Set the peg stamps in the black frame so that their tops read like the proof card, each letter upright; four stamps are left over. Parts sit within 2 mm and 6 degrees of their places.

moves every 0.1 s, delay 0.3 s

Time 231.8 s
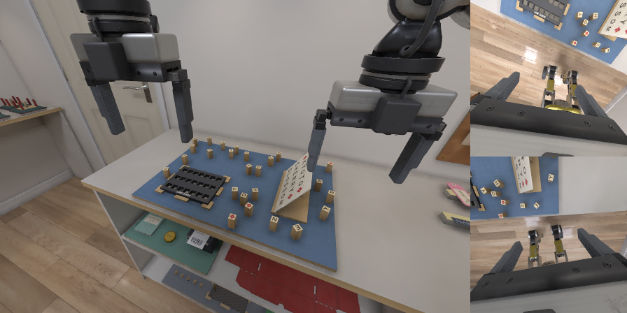C532 R548542307500600500597500477110e605500264 L470530314500600500597500477110e408484280 E513532

hold
B500500504
B500500514
B500500528
R499500500 L499500500 B500500542
B500500553
R499500500 L499500500 B500500562
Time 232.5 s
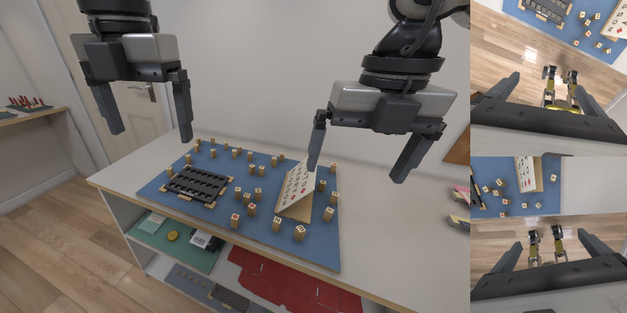C532 R548542307500600500597500477110e606500263 L470530314500600500597500477110e408484281 E513532

R499500501 B500500568
L499500500 B500500572
B500500573
B500500570
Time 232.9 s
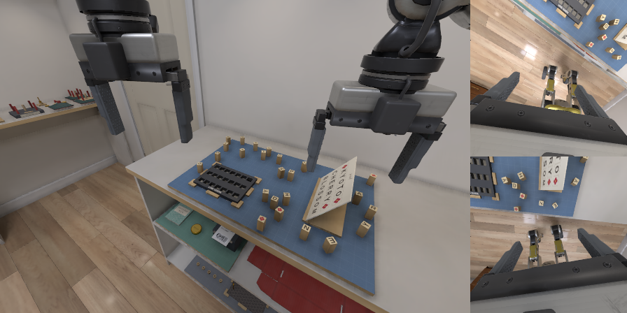C532 R548542307500600500597500477110e606500262 L470530314500600500597500477110e409484283 E513532

B500500565
B500500558
B500500548
B500500536
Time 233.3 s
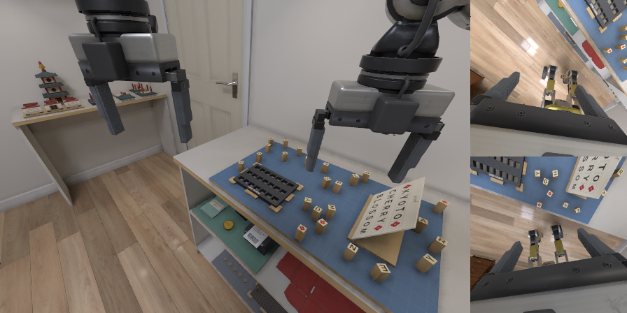C532 R548542307500600500597500477110e606500262 L470530314500600500597500477110e409485282 E513532

R501500499 L501500500 B500500522
B501500509
L502500500 B509500501
R501500500 B524500499
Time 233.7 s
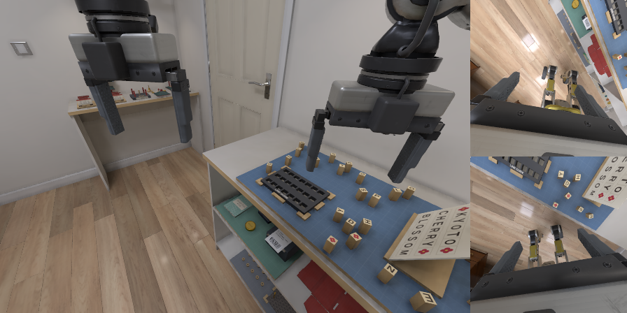C532 R548542307500600500597500477110e605500264 L470530314500600500597500477110e408485281 E513532

B539500499
B549500500
B552500500
B549500500
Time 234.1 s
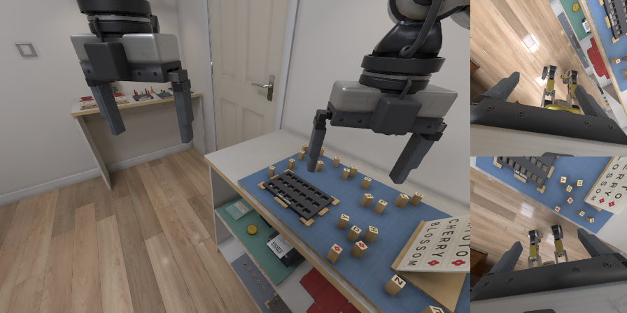C532 R548542307500600500597500477110e605500265 L471529314500600500597500477110e408484281 E513532

B540500500
B526500500
hold
B500500495
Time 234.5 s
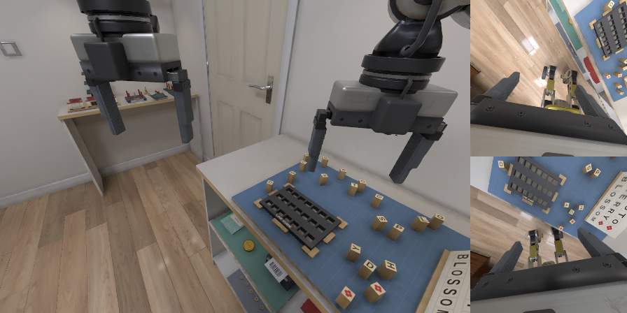C532 R548542307500600500597500477110e605500262 L470530314500600500597500477110e407484278 E513532

B498500487
B499500478
B500500470
B500500462
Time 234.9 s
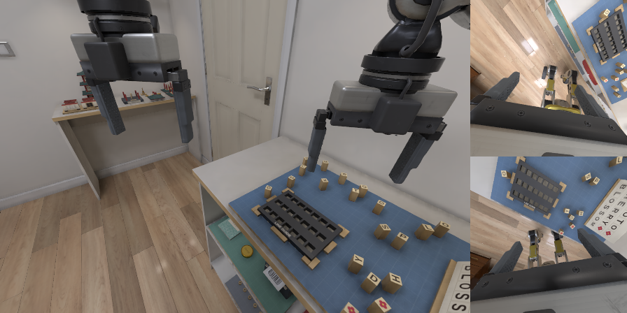C532 R548542307500600500597500477110e605500265 L471530314500600500597500477110e408484280 E513532

B500500454
R501500500 L501500500 B500500447
B501500441
B501500435
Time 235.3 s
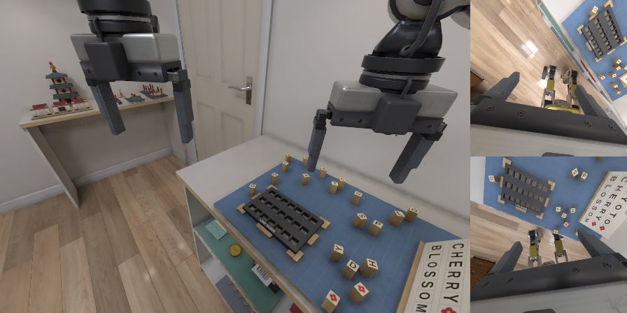C532 R548542307500600500597500477110e604500266 L471530314500600500597500477110e407484279 E513532

B500500431
B500500427
R500500499 B500500423
B500500421
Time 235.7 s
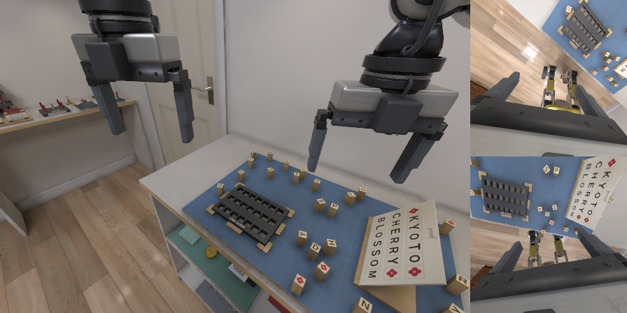C532 R549542307500600500597500477110e604500267 L471530314500600500597500477110e406484278 E513532

B500500420
B500500419
B500500420
B500500421
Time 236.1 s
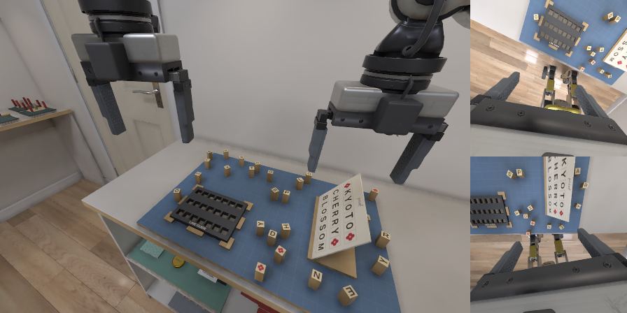C532 R549542307500600500597500477110e604500267 L471530314500600500597500477110e406484277 E513532

L500500500 B500500424
B500500427
B500500431
B500500436
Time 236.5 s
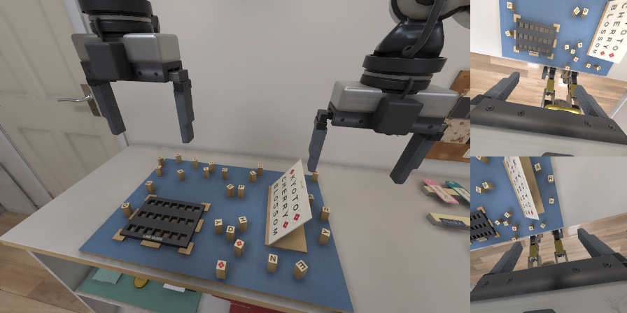C532 R549542307500600500597500477110e605500264 L471530314500600500597500477110e408484280 E513532

B500500442
B500500449
B500500456
B500500463
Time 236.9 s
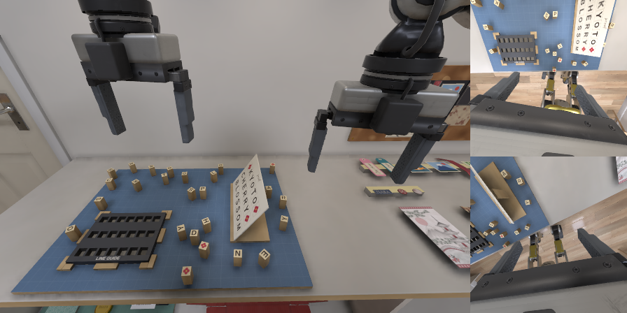C532 R549542307500600500597500477110e604500267 L471530314500600500597500477110e407484278 E513532

B500500471
L499500500 B500500479
B500500488
R499500501 L499500500
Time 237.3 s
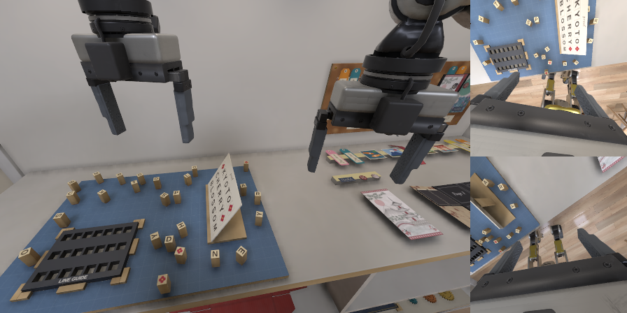C532 R549542307500600500597500477110e605500265 L471530314500600500597500477110e407484279 E513532

hold
hold
hold
hold
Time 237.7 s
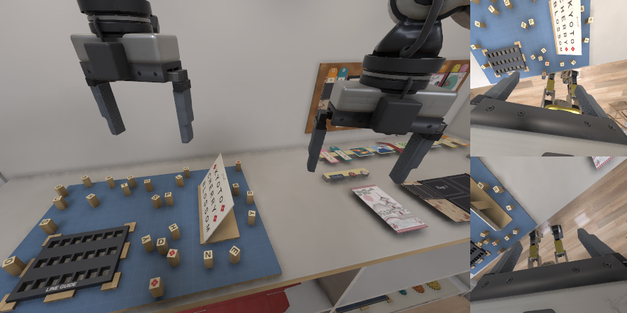C532 R548542307500600500597500477110e605500264 L470530314500600500597500477110e408484280 E513532

E512504
E538512
E566521
E583527
E579525
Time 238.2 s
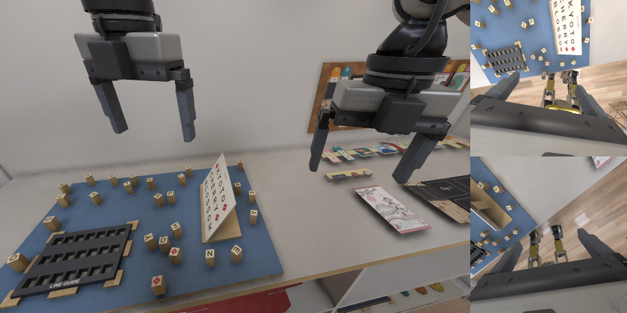C533 R550542306500600500597500474110e606500262 L473529315500600500597500475110e409484283 E515533

E554518
hold
hold
hold
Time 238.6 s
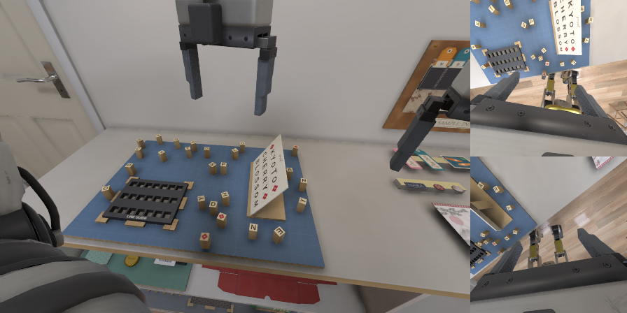C538 R571540290500600500585500448110e612498232 L499527321500600500585500448110e429482308 E532538

hold
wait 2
R500496494
R499493487
R498496477
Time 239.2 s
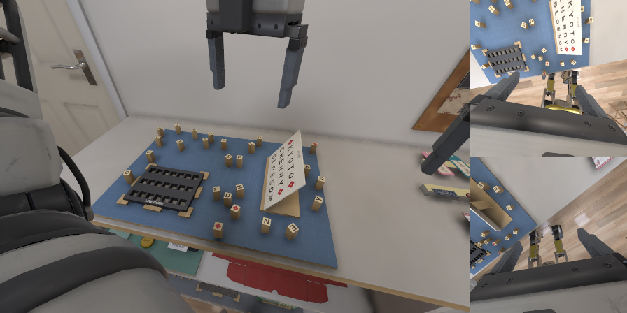C540 R577539284500600500580500440110e611497222 L508527322500600500580500440110e437481316 E537540

R498501469
R498504461
R498505457
R498505461e506504467
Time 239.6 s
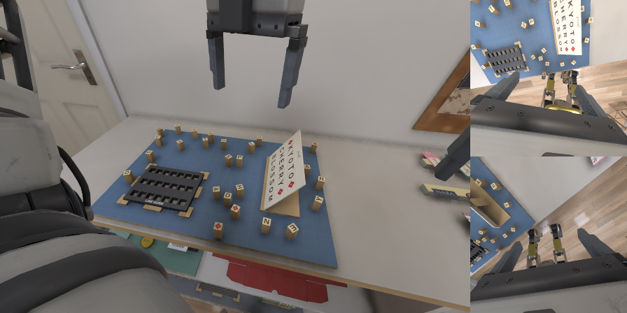C540 R576538280500600500580500440110e613497217 L508527322500600500580500440110e437481316 E537540

R498505468
R498507477
R499510485
R499507493
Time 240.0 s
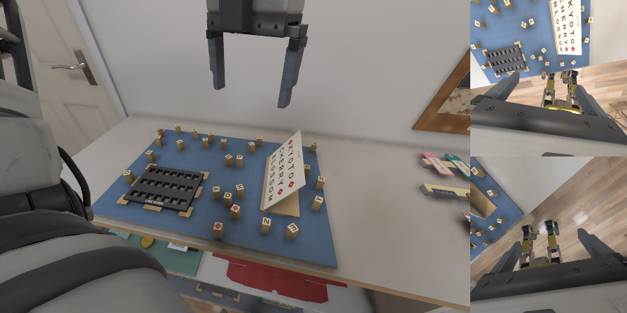C540 R575540261500600501580500440110e616499203 L508527322500600500580500440110e437481316 E537540

hold
hold
hold
hold
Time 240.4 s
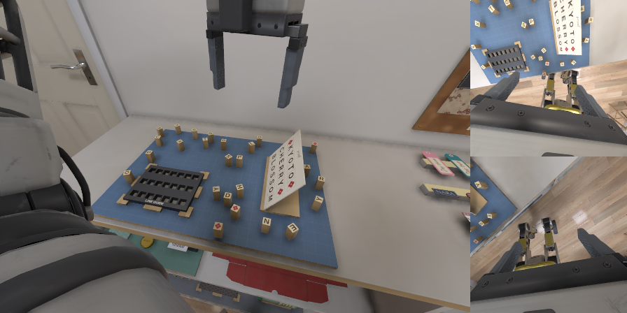C540 R575543253500600500580500439110e618502197 L508527322500600500580500440110e437481316 E537540

hold
L498500502500499500500
L496499504501499500500
L494498505501498500500e495498496
L492498506502497500500e493497494
L491497508502496499500e491498494
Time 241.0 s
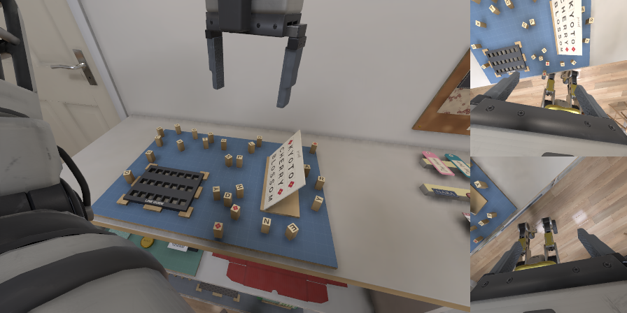C540 R575543253500600500580500440110e618502197 L508527322500600500580500441110e437481316 E537540

L488497510502496499500e490499493
L486496511502495500500e488499492
L484496512503494500500e487500491
L482495513503494499500e485500490
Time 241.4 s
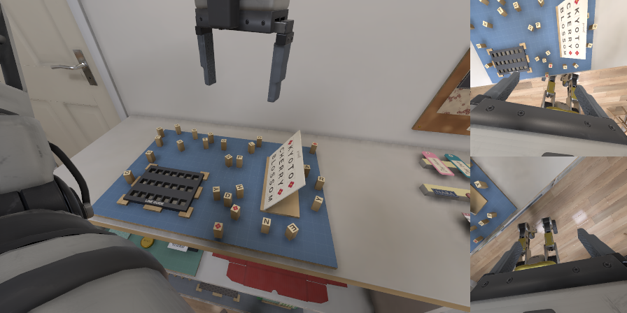C540 R575543253500600500580500440110e618502197 L504526325501600503583501445110e433481314 E537540

R500500500 L479495513502494499500e483501489
L477496513502493498500e482502489
L476497514503492498500e481504488
L474497513502492498500e481505487
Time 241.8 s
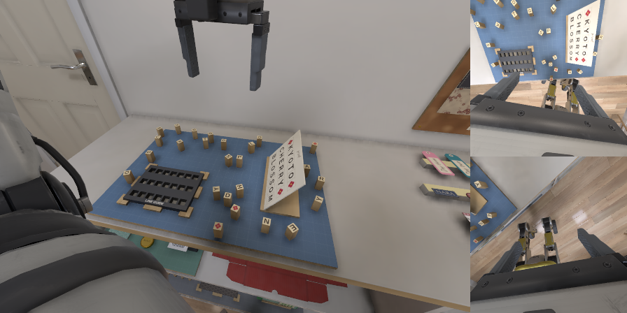C540 R575543253500600500580500440110e618502197 L497524330501600506587502451110e428481310 E537540

L472498512501492498500e480507487
L471499512501492497500e479508487
L471501511501492497500e479510487
L471504510500493497500e480512487
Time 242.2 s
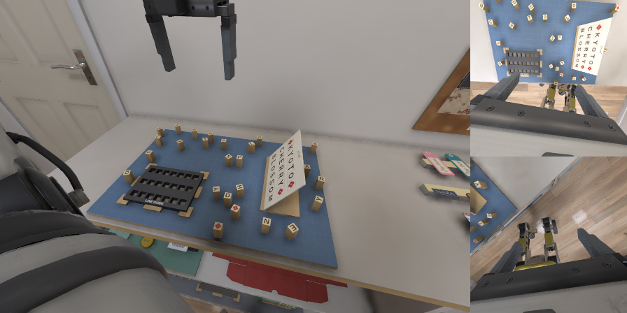C540 R575543253500600500580500440110e618502197 L485522336504599510593500463110e419483304 E537540

L470506509500493496500e480515488
L471508508499493495500e480517489
L473510506498494495500e481518490
L475513506498495496500e483520492
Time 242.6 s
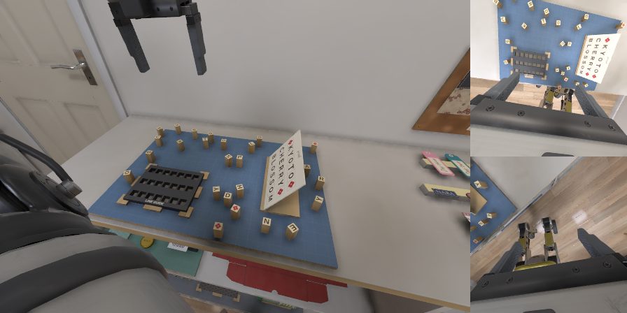C540 R575543253500600500580500440110e618502197 L472523341508599511596495474110e410487299 E537540

L478515505498496495500e484522493
L480517504497497495500
L484519503496498495500
L488521502496500495500e489526499
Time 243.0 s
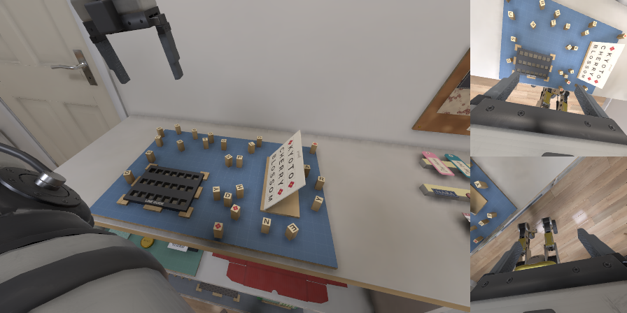C540 R575543253500600500580500440110e618502197 L461528344516598509597486482110e401496295 E537540

L492522501497501495500e491528502
L496523501496502495500e493528504
L500523501496503496500e496525506
L503522501496504496500e498523507
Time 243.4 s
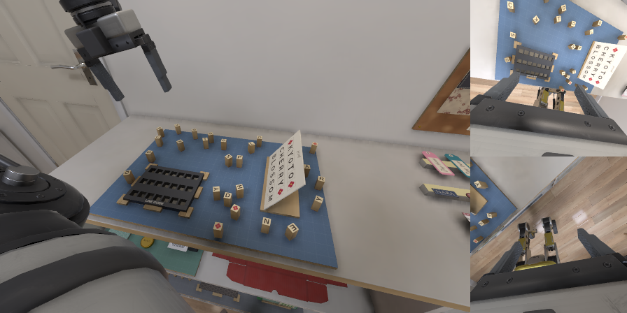C540 R575543253500600500580500440110e618502197 L454537345524597504596477485110e395507293 E537540

L507521501497505497500e500522509
L510520501498506497500e502521511
L512518500498507498500e504520513
L513516500498507499500e505515513
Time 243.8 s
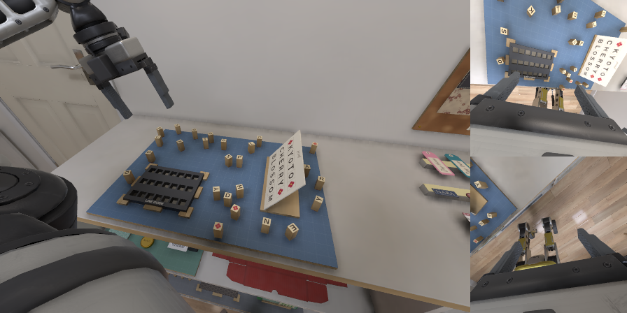C540 R575543253500600500580500440110e618502197 L455547346531595497593469481110e393518295 E537540

L515515500498508499500e506512514
L516513500499508500500e507511515
Re500500500 L516511500500508501500e509509514
L515510500501509501500e508505514
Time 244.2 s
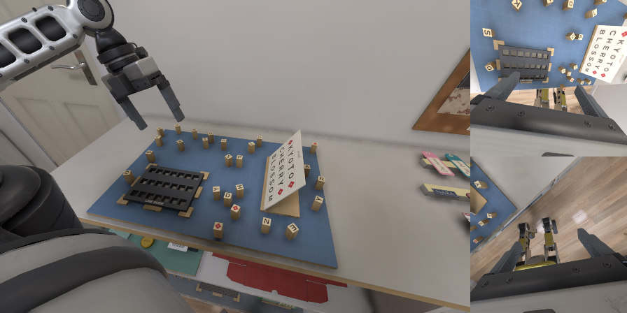C540 R575543253500600500580500440110e618502197 L460555346533594491590466473110e395526300 E537540

L514508500502509502500e508502512
Re501501500 L513507500502508503500e509502513
L512505501502508503500
L510503502502508503500
